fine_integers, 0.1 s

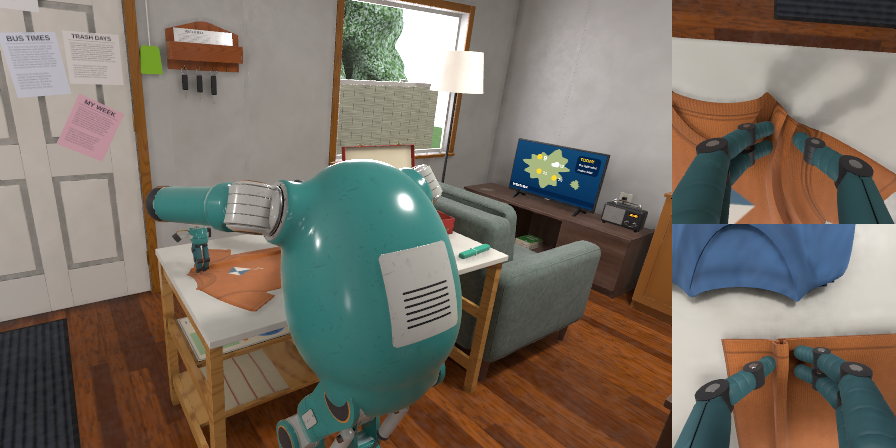R 615 -172 18, -1 1 -100, -100 -1 1, 20, tips 0 -18 145, 12 19 146, -12 19 146. L 622 202 18, 1 1 -100, 100 0 1, 21, tips 0 18 145, 12 -19 146, -12 -20 146. Base. Camera -721 572 684, 77 -53 -34, -55 -83 6
61463,-17151,1772,-22276,22140,125,1954,0,-1785,14529,1151,1904,14611,-1151,1854,14631,62197,20200,1781,-22144,-22204,-216,2056,0,1838,14547,1152,-1883,14634,-1151,-1972,14606,0,0,0

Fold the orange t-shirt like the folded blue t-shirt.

61463,-17152,1375,-22248,22165,74,1157,0,-1285,14529,1151,1594,14617,-1152,1454,14631,62183,20286,1389,-22121,-22198,-205,1257,0,1338,14547,1151,-1483,14634,-1151,-1572,14605,0,-15,0
